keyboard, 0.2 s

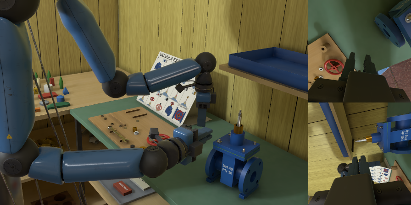R 160 456 921, 69 0 72, 0 100 0, 7. L 186 541 1194, 1 100 0, -11 0 -99, 24. Base. Camera 1497, 1 37 93, 100 -2 0

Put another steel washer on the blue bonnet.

R> z2 L> a39 f16 w35 e7
